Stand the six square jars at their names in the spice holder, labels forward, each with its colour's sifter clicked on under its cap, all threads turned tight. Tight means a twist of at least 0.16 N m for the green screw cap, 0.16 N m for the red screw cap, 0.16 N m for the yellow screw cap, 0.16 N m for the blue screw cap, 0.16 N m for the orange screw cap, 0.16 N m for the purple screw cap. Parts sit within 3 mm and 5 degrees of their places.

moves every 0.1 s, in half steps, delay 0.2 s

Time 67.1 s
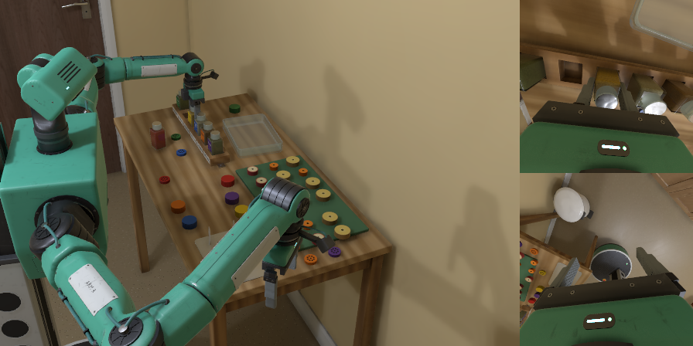C533 R507721479500600501464501407110e449692410 L433776760500600500542500409044e353711713

hold
hold
hold
L499468497
L499436497
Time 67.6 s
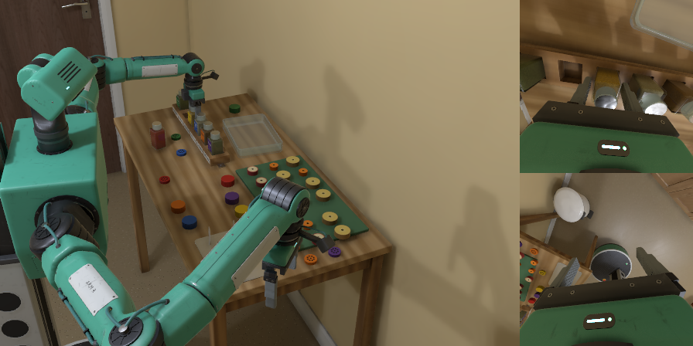C533 R507721479500600501464501407110e449692410 L433776760499600500542500409056e353711713

L497420498500502500500
L491420492500508500507
L470434470500536500500
L445454445500564500500
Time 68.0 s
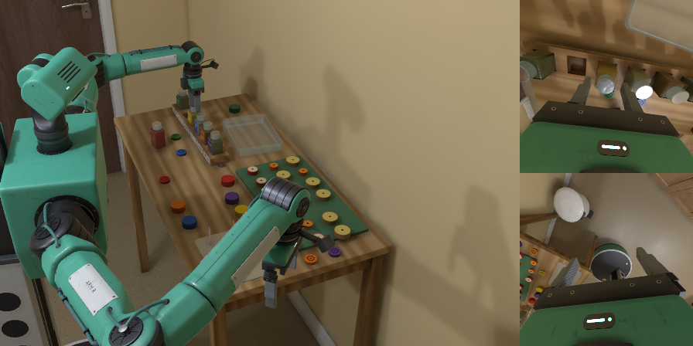C533 R507721479500600501464501407110e449692410 L432761759500600499539500408058e352709713

L428474431500580500500
L425490426498586499500e411448470
L424500423497588501500e415456465
L427504426497588501500
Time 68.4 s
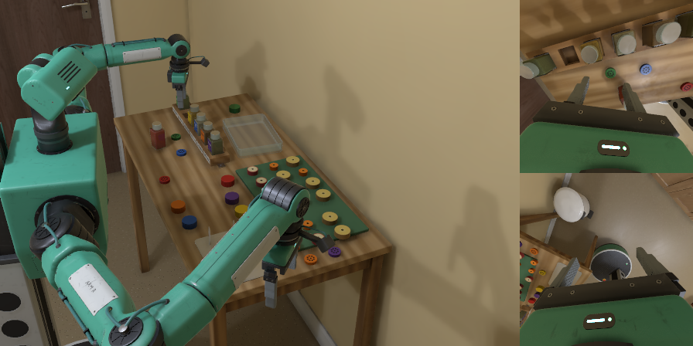C533 R507721479500600501464501407110e449692410 L419754745500600500484500401063e334698708

L435506433497580501500
L442508443498566499500
L460512460498546499500
L477514477499526502500
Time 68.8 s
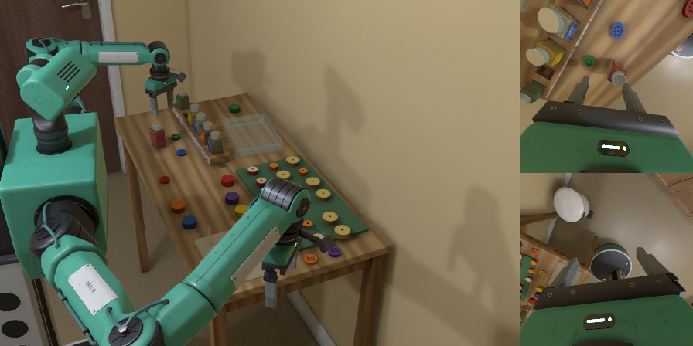C533 R507721479500600501464501407110e449692410 L405756731500600500431500428063e318689699

L492510490499510502500
hold
hold
hold
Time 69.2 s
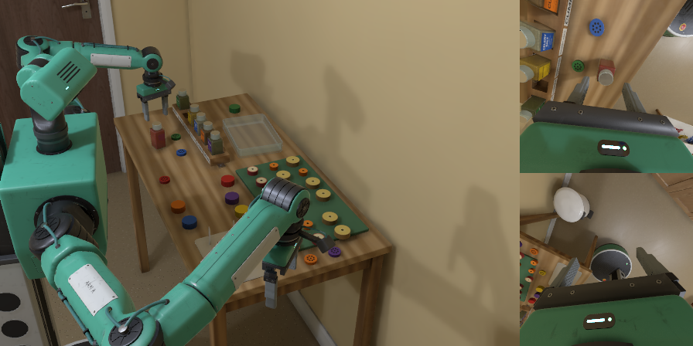C533 R508721479500600501464501407110e449692410 L403758728499600500423499437063e316688698

hold
hold
L497498501
hold
L497500501
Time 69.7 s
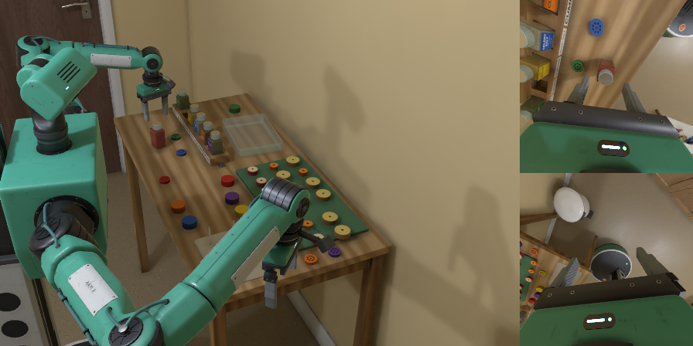C533 R507721479500600501464501407110e449692410 L402758728499600500423499436063e316688698

hold
L498498499
hold
L497506501501504498500
L496524502501512498500
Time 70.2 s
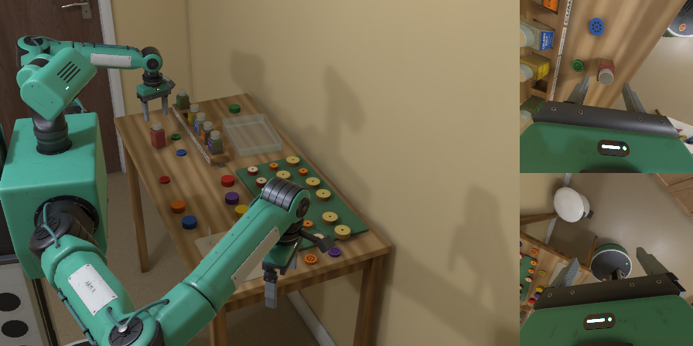C533 R507721479500600501464501407110e449692410 L402758728499600500423499436063e316688698

L496536502500512500500
L497542501
L498532499500502500500
L498514499
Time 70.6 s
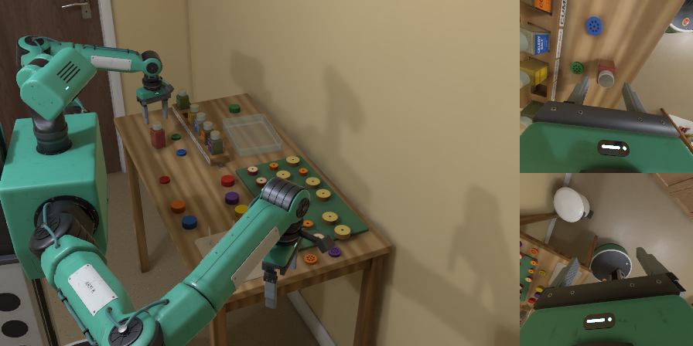C533 R507721479500600501464501407110e449692410 L402764729499600500419499441063e317689698

hold
hold
L498528499
L498554499
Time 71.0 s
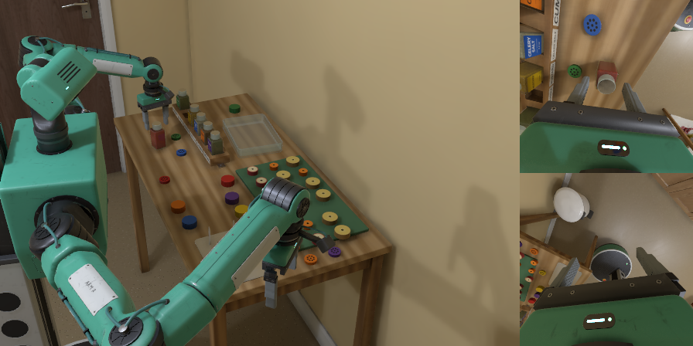C533 R507721479500600501464501407110e449692410 L402768729499600500419499442063e318689699

L499548497
L498528499
L497510498
hold
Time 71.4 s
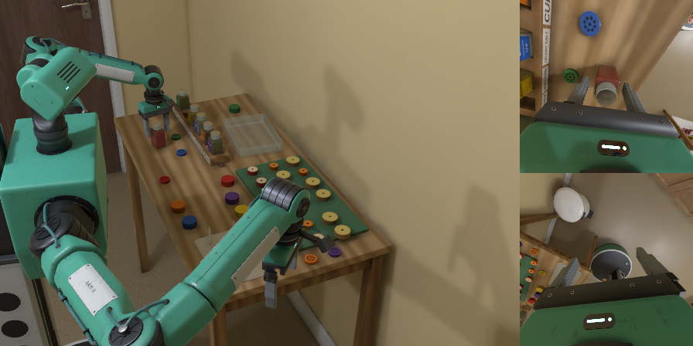C533 R508721479500600501464501407110e449692410 L402777729499600500419499442063e320690700

hold
L500498500500500500468
hold
hold
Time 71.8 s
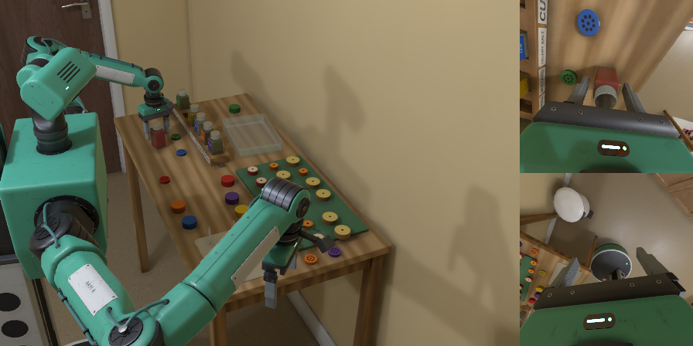C533 R507721479500600501464501407110e449692410 L402778729499600500419499442060e320690700

hold
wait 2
L497480501500498500500e492506497
L497458508500494500500
L492436536501480498500
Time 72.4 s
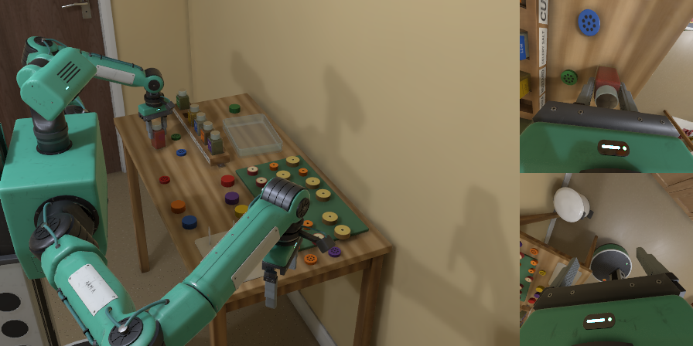C533 R507721479500600501464501407110e449692410 L402777729499600500419499442043e320690700

L489424565500462500500
L492438592500442500500
L504462610502428501500
L525482615502420501500
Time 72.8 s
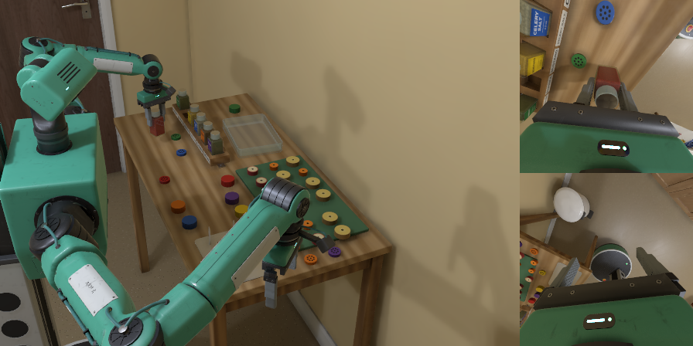C533 R507721479500600501464501407110e449692410 L400763739500600499433499426043e320690700

L548492611502414501500
L568500598504414501500
L584506582504420501500
L586512562504430501500
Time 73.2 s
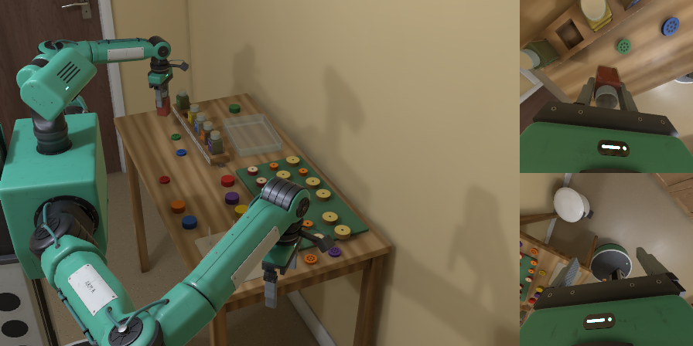C533 R508721479500600501464501407110e449692410 L407760764500600499490499401043e337700709

L580518543503444499500
L555518523503464499500
L528518509503482499500
L509510501
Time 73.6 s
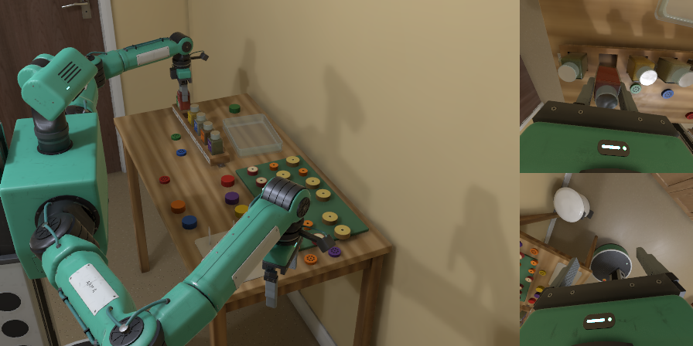C533 R508721479500600501464501407110e449692410 L426765777500600499539499408043e358713713

hold
hold
hold
hold
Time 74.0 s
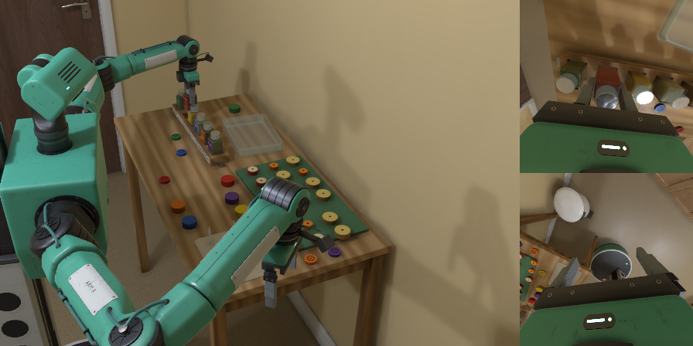C533 R507721479500600501464501407110e449692410 L427766778500600500541500409043e359714713

hold
L498494496
hold
hold
L499496497
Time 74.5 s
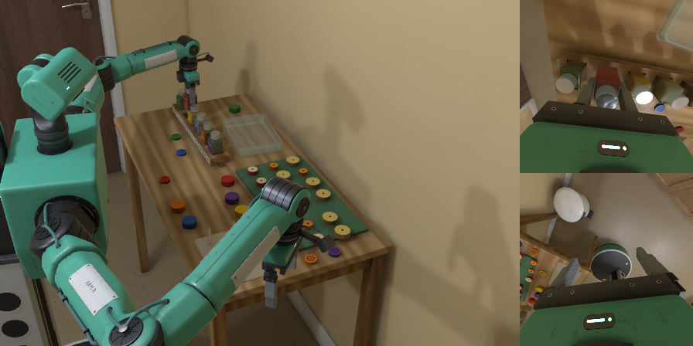C533 R507721479500600501464501407110e449692410 L427766777500600500541500409043e359714713

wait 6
L490506493
L484514489500498500500
L487516491
L495516497
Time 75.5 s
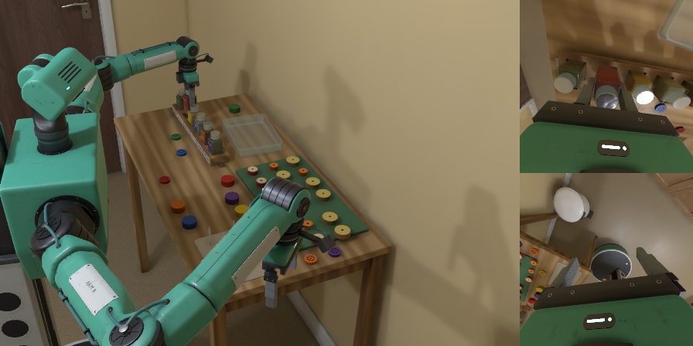C533 R508721479500600501464501407110e449692410 L426768776500600500542500409043e357713713

L498522499
L499526497
L497524498
L497518498
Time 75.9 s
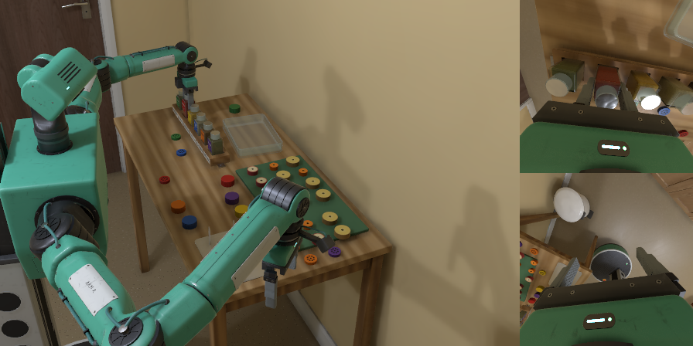C533 R508721479500600501464501407110e449692410 L425774776499600500542500409043e357713713

hold
L499502497
hold
hold
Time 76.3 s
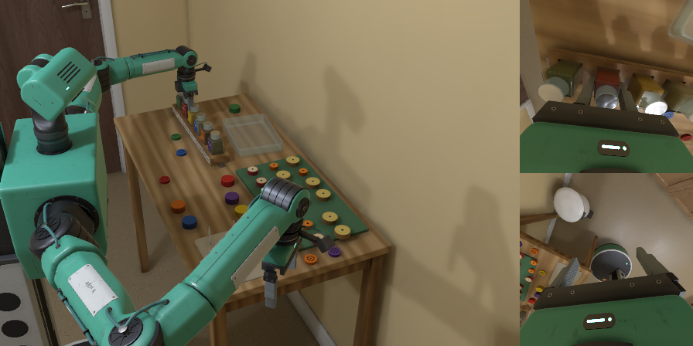C533 R507721479500600501464501407110e449692410 L425776776500600500542500409043e357714713

L499500497
L499498497499500502513
hold
L499496497500500500500
hold
L497496498
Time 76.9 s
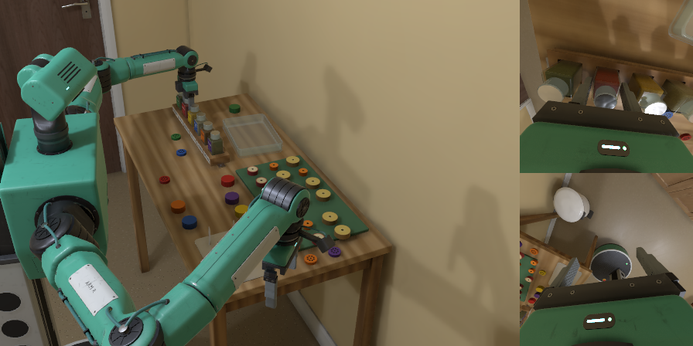C533 R508721479500600501464501407110e449692410 L425776776499600500542500409056e357714713

hold
hold
hold
L498466499
L499434497
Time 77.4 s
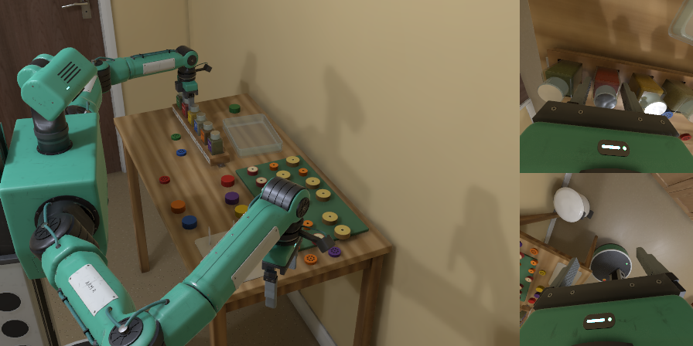C533 R507721479500600501464501407110e449692410 L425776776499600500542500409056e357714713

L498418496
L495418489500502500500
L485428455500510500500
L472448420500516500500
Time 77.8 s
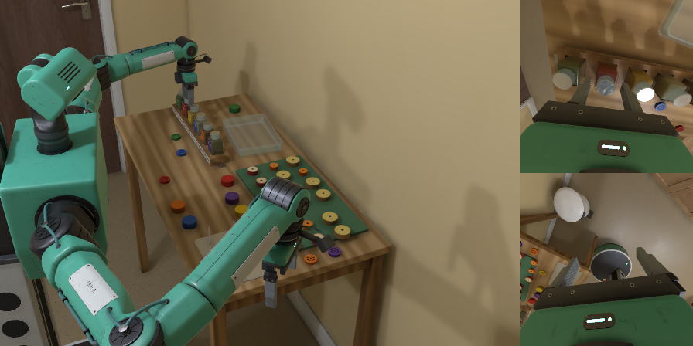C533 R507721479500600501464501407110e449692410 L425760775500600500542500409056e356712713

L463482399500520500500e414450484
L463520392500520500500e420456479
L470560409497516501500
L476590432497514501500
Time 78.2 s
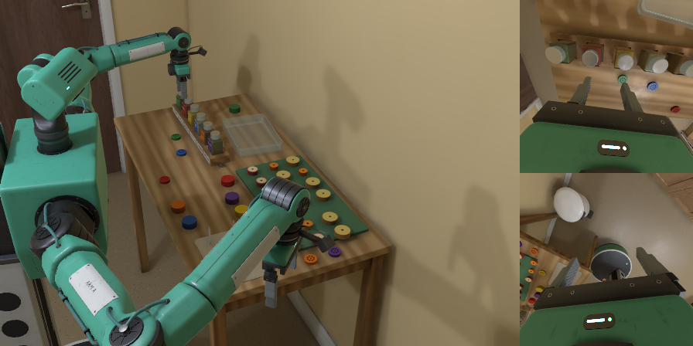C533 R507721479500600501464501407110e449692410 L419754759499600501530501405056e338701709

L485596458
L492586477498504499500
L495560489
L496536495
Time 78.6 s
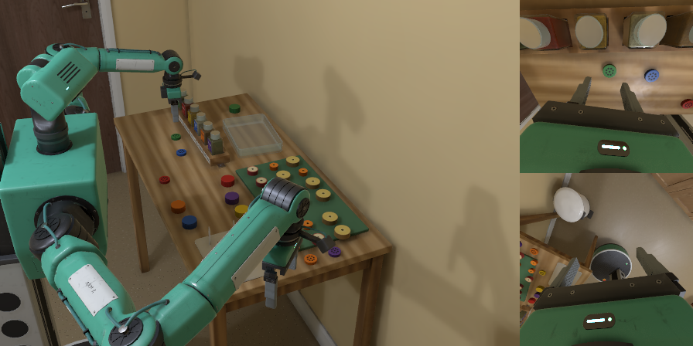C533 R508721479500600501464501407110e449692410 L416775746499600501522501402056e334698708

L497516498498500499500
hold
hold
hold
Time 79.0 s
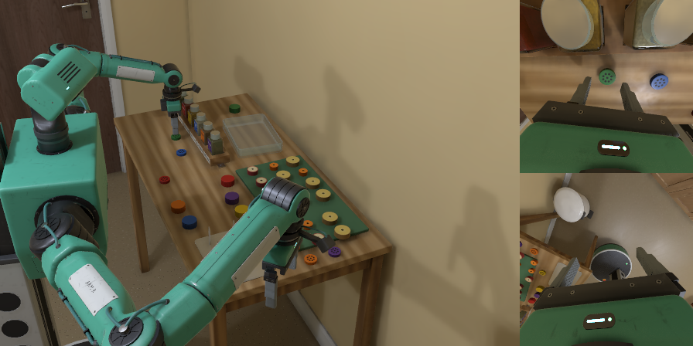C533 R507721479500600501464501407110e449692410 L415781745500600500522500402056e335698708

L501514498
L502532497
L501536496
L499528497
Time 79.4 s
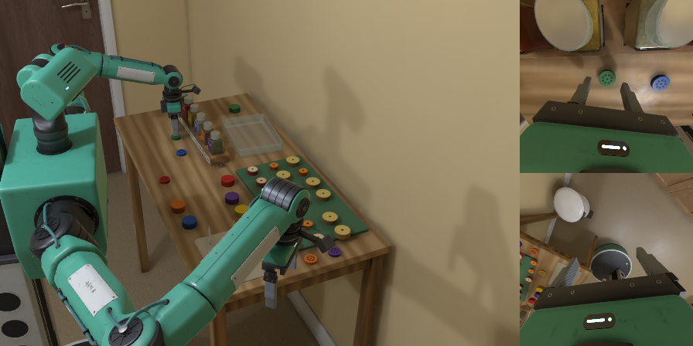C533 R507721479500600501464501407110e449692410 L416784745500600500522500402056e336699708

L498516499
L498506499
hold
hold
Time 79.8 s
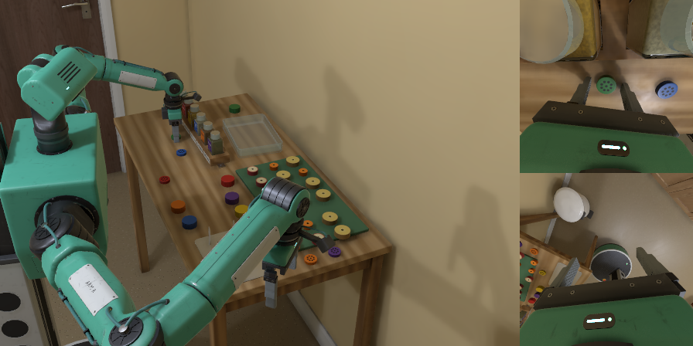C533 R507721479500600501464501407110e449692410 L416789745500600500522500402056e337700709

L498498499500502500467
hold
hold
hold
hold
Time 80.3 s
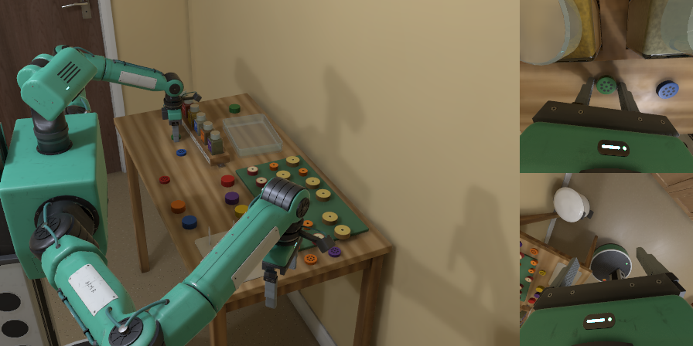C533 R507721479500600501464501407110e449692410 L416789745499600500521500402035e337700709

hold
L498472499
L500442500
L499414504500498500500
L500396510
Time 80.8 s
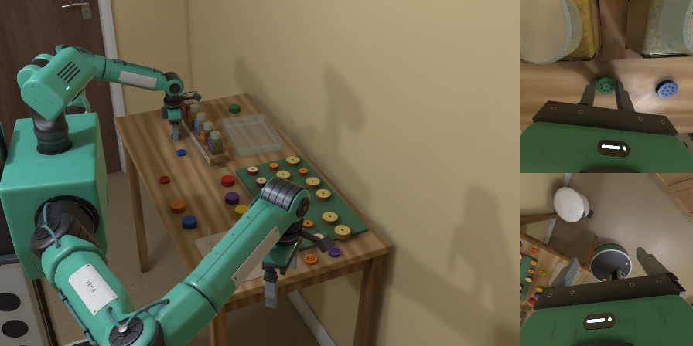C533 R508721479500600501464501407110e449692410 L416785745500600500521500402035e336699708

L503388531502496501500
L505392557502492501500
L508410583500490500500
L512430606500488500500
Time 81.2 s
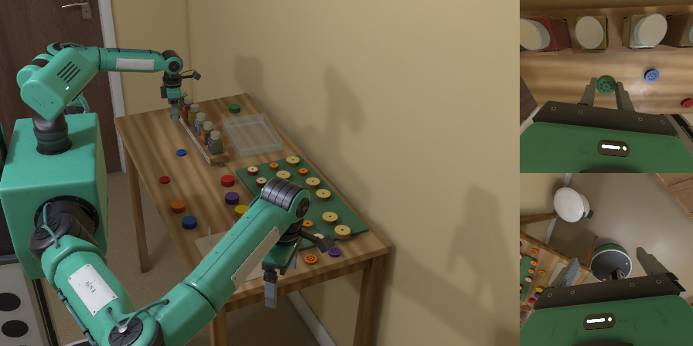C533 R507721479500600501464501407110e449692410 L416762750499600500523500403035e335698708

L513456618502486501500
L514474624504484501500
L512488613504486501500e621548515
L509496596503488502500e628522505
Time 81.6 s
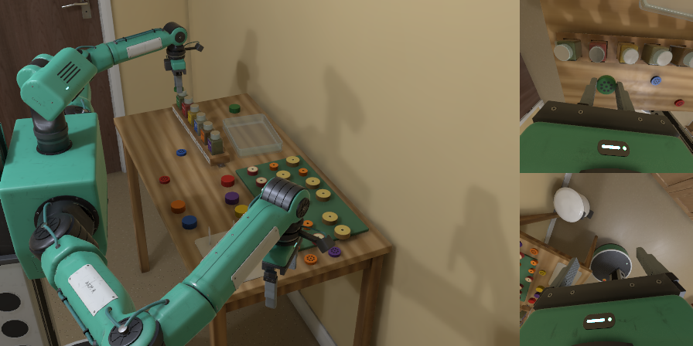C533 R507721479500600501464501407110e449692410 L418749774500600499533499406035e354710713

L506496572503490502500
L505496545503494502500
L501496523
hold
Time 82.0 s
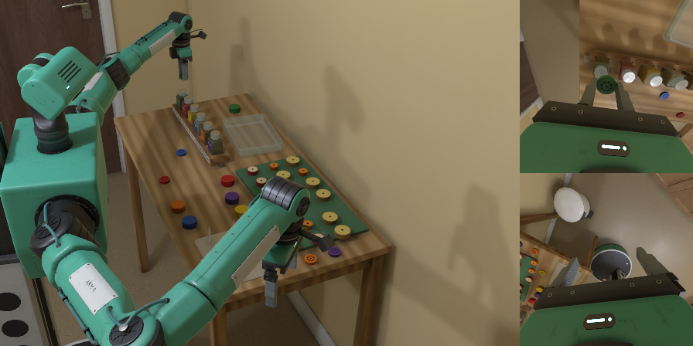C533 R508721479500600501464501407110e449692410 L420749793500600498541499409035e377711713

hold
hold
hold
hold
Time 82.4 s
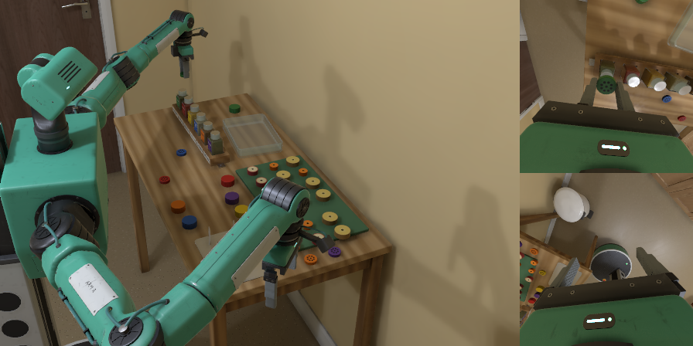C533 R507721479500600501464501407110e449692410 L420749795499600500541500409035e379711713

hold
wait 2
L490516490
L483536486
L482550487
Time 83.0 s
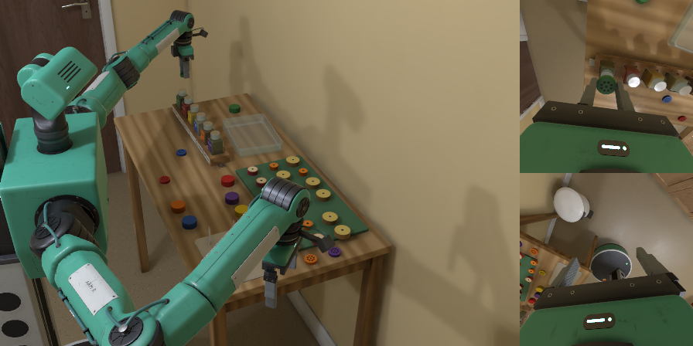C533 R508721479500600501464501407110e449692410 L420750794499600500541500409035e377712713

L490556490
L495546494
L498532496
L498524496
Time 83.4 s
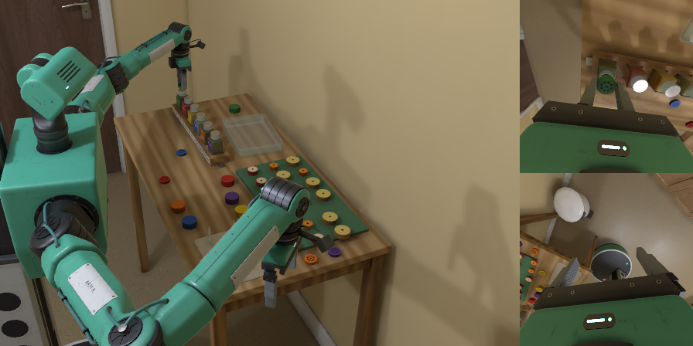C533 R507721479500600501464501407110e449692410 L418762793499600500541500409035e369716714

L498524496
L498528496
L499538497
L498540499
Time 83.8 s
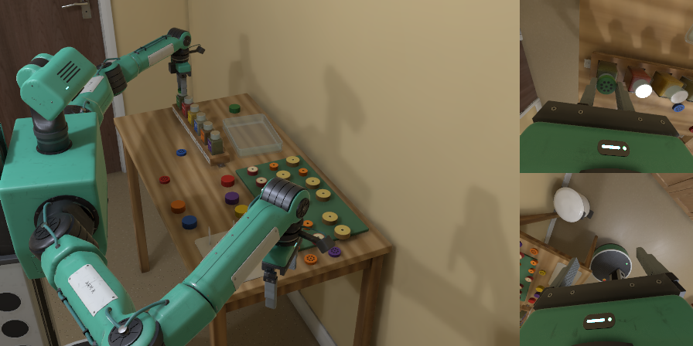C533 R507722478500600501464501407110e449692410 L417765792500600502541501409035e368716714

L499530497
L499504497
L501484498
L499480497
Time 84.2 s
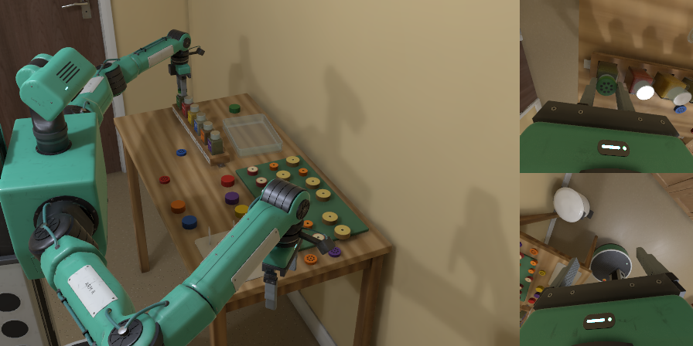C533 R508722479500600501464501407110e449692410 L417766792500600501541501409035e368717714

hold
hold
hold
hold
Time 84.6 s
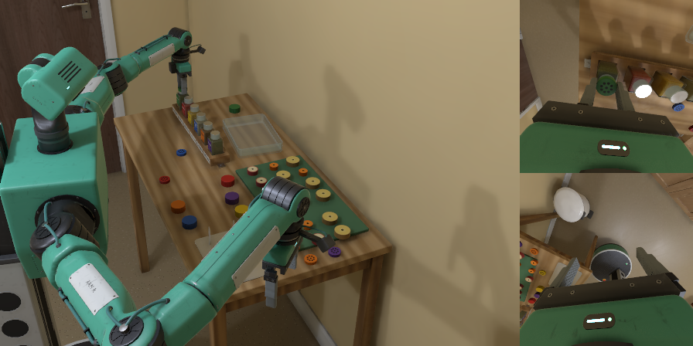C533 R507721479500600501464501407110e449692410 L417764792499600500541501409035e369716714

L499508497
L499518497498500499520
L498512496
L498502496500500500500
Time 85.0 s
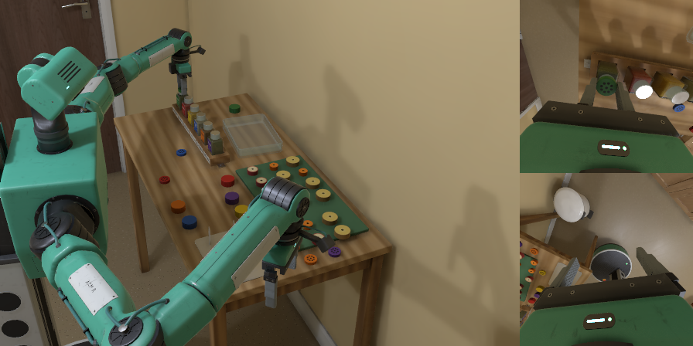C533 R507721479500600501464501407110e449692410 L418766793499600500541500409050e369717714

hold
hold
hold
L498472499
L499446494
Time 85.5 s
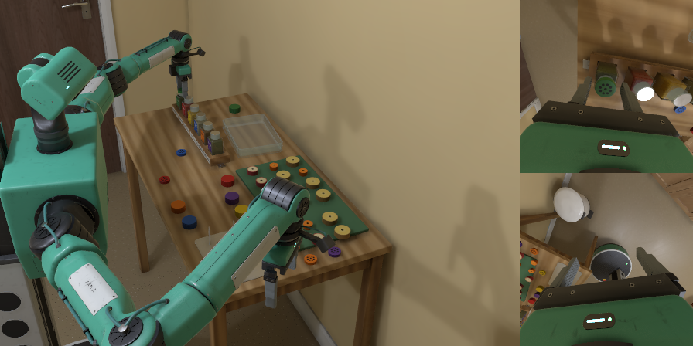C533 R507721479500600501464501407110e449692410 L418767792499600500541500409055e369717714

L501438467500506500500
L502444433500516500500
L502460402500524500500
L504480381500528500500
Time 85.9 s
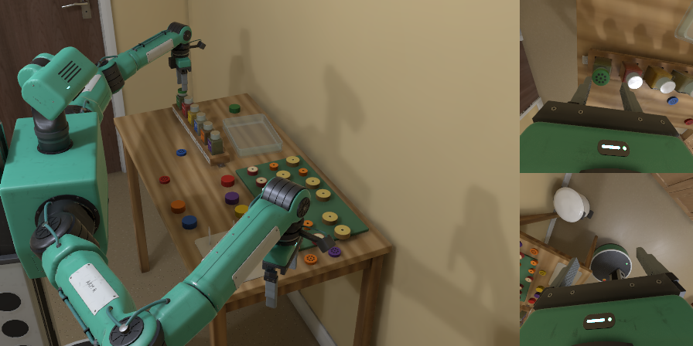C533 R508721479500600501464501407110e449692410 L418755786499600500536500407055e361713714

L507494371498528499500e414448487
L507500366496530499500e429460483
L508506369496530499500
L507512371496530499500
